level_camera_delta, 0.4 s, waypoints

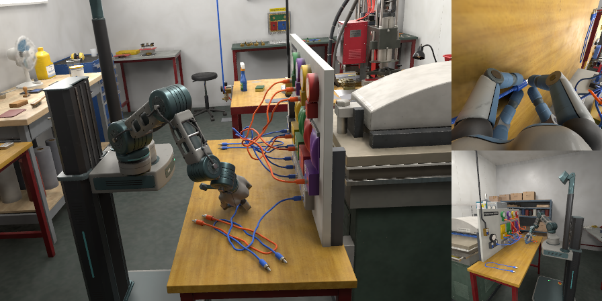R -3 695 1320, 17 68 72, 79 -52 31, 18, tips 0 -22 157, 16 0 158, 0 15 158, -22 0 157. Base. Camera 1522, -3 36 93, 100 7 0

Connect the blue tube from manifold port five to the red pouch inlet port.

R501503500500500500493t500498501i491500499m500491499r499500501 B500500500
